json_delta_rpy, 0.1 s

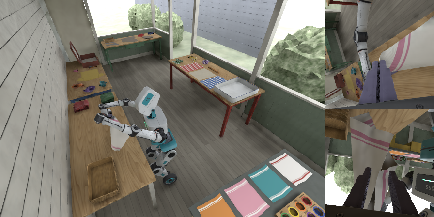R 497 -184 279, -32 89 -31, -94 -34 0, 36. L 454 21 542, -24 -75 -62, 12 61 -79, 2. Base. Camera 295 1222 1506, -21 -74 -64, -95 32 -5

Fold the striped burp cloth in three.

{"right": {"position": {"x": -4.1, "y": 8.2, "z": 3.0}, "rotation": {"roll": 0.0, "pitch": 0.0, "yaw": 1.0}}, "left": {"grip": 0.04}}
